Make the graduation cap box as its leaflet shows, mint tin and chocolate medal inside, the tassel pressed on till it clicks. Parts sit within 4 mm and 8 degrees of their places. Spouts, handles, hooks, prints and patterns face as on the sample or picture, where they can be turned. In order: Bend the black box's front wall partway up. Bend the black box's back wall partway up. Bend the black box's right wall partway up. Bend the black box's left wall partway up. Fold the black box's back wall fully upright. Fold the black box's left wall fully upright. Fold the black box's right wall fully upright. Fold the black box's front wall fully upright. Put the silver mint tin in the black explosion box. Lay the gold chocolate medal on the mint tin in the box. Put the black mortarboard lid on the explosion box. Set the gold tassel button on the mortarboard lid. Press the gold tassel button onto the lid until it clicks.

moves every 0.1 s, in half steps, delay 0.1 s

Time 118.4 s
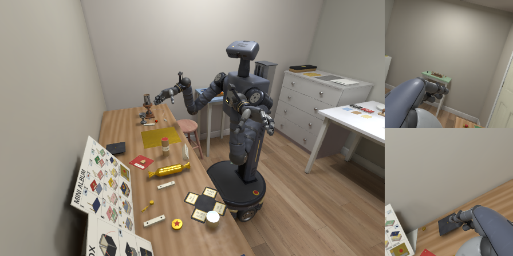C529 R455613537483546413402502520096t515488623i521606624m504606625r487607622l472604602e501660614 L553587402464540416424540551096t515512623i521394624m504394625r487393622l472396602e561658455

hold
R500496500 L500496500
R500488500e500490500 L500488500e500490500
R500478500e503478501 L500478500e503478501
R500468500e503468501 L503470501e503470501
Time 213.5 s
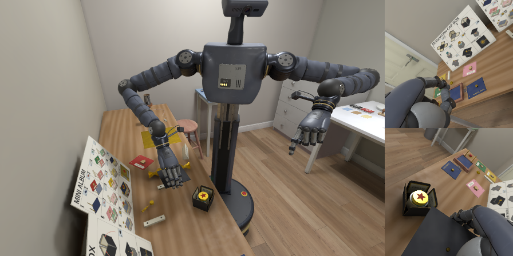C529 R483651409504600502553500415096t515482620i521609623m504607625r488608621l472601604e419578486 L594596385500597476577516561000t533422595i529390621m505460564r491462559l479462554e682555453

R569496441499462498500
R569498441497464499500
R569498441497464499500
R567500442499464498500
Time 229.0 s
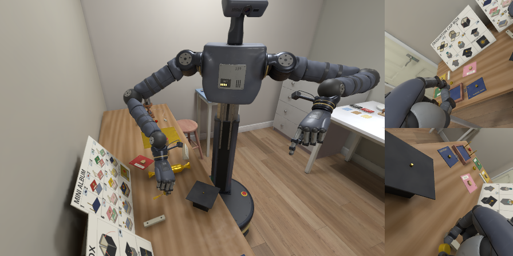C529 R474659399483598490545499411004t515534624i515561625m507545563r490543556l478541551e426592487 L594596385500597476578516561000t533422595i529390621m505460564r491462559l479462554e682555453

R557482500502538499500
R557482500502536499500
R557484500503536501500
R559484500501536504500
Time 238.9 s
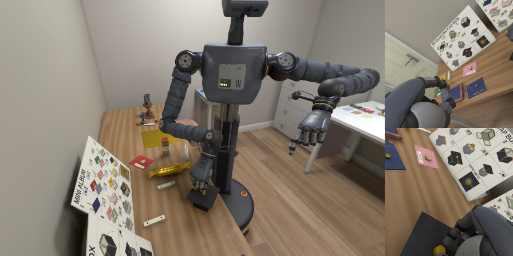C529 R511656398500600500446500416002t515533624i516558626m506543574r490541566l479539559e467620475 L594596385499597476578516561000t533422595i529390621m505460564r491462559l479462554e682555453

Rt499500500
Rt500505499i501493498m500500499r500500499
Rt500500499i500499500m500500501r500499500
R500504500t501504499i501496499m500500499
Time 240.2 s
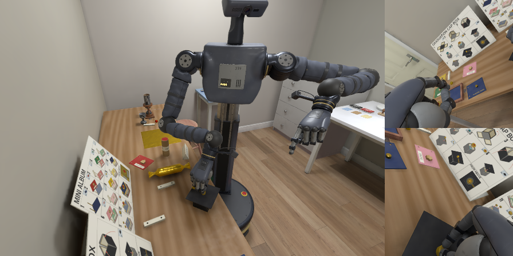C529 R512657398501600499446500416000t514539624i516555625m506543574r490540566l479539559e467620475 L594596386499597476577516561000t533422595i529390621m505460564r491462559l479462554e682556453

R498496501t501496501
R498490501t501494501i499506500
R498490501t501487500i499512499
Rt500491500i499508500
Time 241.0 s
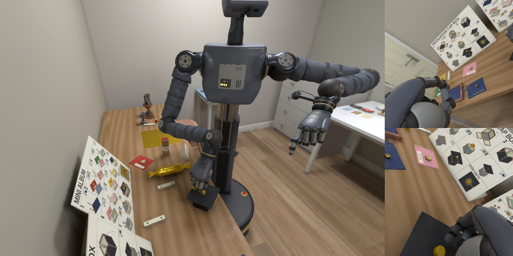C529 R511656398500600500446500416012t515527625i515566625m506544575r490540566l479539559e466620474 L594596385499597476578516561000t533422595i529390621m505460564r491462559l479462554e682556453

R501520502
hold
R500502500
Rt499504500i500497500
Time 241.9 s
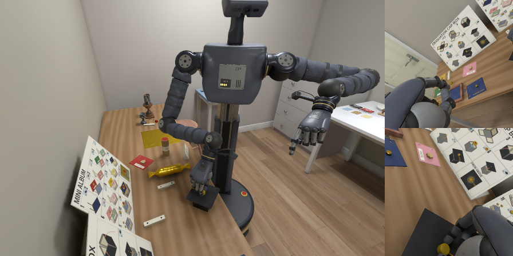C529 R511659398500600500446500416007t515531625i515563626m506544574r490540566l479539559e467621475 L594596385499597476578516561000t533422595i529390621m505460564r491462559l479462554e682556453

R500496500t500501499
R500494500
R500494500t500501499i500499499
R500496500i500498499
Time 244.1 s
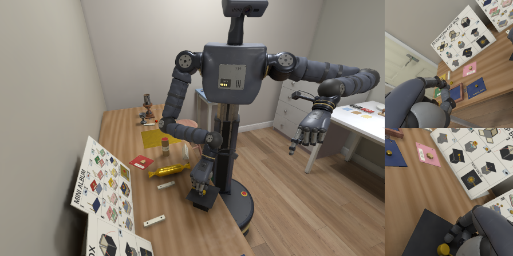C529 R512658398500600500446500416013t515527624i515566625m507544573r490540565l479539558e467621475 L594596385499597476578516561000t533422595i529390621m505460564r491462559l479462554e682556453

R500466500t500489500i499511500
R499456503t500481500i500519500e493490485
R492450509t500476500i500524500
R483452520t500475500i500525499
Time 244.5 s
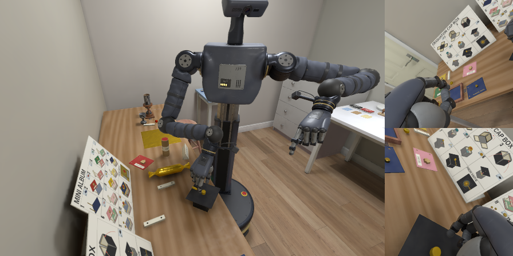C529 R511650398500600500446500416034t515514624i515581626m507544574r490540566l479539559e466620474 L594596385499597476578516561000t533422595i529390621m505460564r491462559l479462554e682555453

R472454537t501481499i501520498
R460456551t501487498i501512498
R460460551t500493499
R466466543
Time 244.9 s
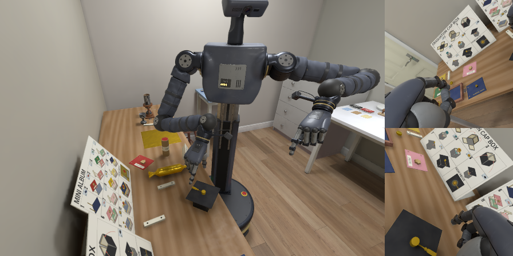C529 R504640407500600500446500416069t516490623i515605624m507544574r490540566l479539559e460618477 L594596385499597476578516561000t533422595i529390621m505460564r491462559l479462554e682555453

R479480526
R492494509
hold
hold
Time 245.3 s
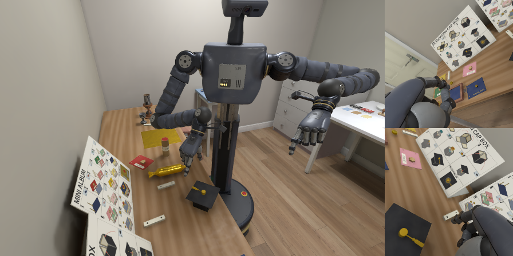C529 R501637412500600500446500416072t515487623i516606624m507544574r490540566l479539559e455617481 L594596385499597476577516561000t533422595i529390621m505460564r491462559l479462554e682555453

hold
hold
hold
hold
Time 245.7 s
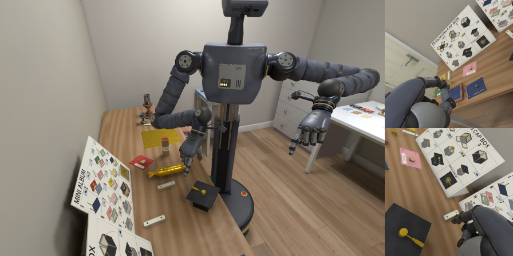C529 R501637412500600500446500416072t515487623i516606624m507544574r490540566l479539559e455617481 L594596385500597476578516561000t533422595i529390621m505460564r491462559l479462554e682555453

hold
hold
hold
hold
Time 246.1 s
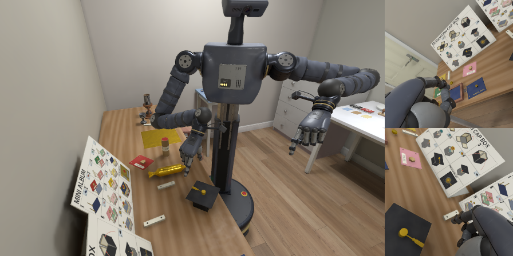C529 R501637412500600500446500416072t515487623i516606624m507544574r490540566l479539559e455617481 L594596385499597476577516561000t533422595i529390621m505460564r491462559l479462554e682555453

done
